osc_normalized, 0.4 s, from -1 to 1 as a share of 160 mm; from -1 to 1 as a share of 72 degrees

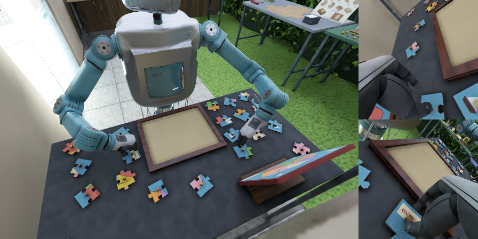R 418 -244 39, 0 0 -100, -23 97 0, 15, tips 15 26 124, 15 68 125, 6 44 74. L 542 239 69, -1 0 -100, -46 89 0, 16, tips 15 -25 124, 15 -69 126, 6 -44 75. Base. Camera 848 -146 677, -64 20 -75, 30 95 -1

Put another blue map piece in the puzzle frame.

[0.000, 0.000, 0.000, 0.000, 0.000, 0.000, 0.68, 0.000, 0.000, 0.000, 0.000, 0.000, 0.000, 0.000, 0.000, 0.000, 0.088, 0.052, -0.152, 0.000, 0.000, 0.056, 0.66, 0.000, 0.000, 0.000, 0.000, 0.000, 0.000, 0.000, 0.000, 0.000, 0.000, 0.000, 0.000]
